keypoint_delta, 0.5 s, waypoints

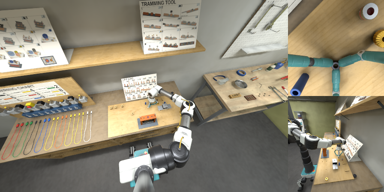R 82 1098 557, 0 100 0, 52 0 -86, 11, tips 0 -13 166, 10 6 167, -10 6 166. Base. Camera 1088, 0 84 54, 100 0 0

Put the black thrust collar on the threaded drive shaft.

R500459498506499491495499510t500504498i496497497m504497497 B500500500
